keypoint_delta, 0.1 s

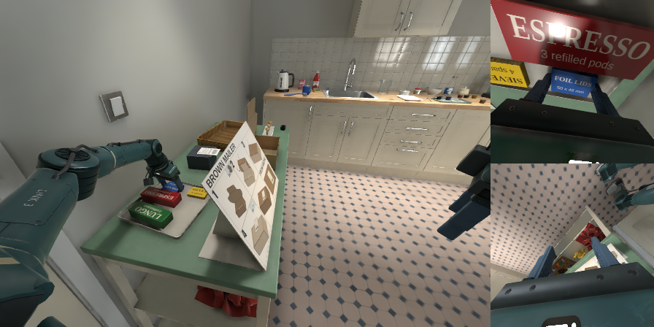R 342 236 225, -9 99 12, -79 0 -62, 70. L -302 489 641, 10 96 26, -93 0 36, 74. Base. Camera 507, 0 51 86, 100 0 0

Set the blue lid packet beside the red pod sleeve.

R500500501 L499503500507499496487501504 B500500500
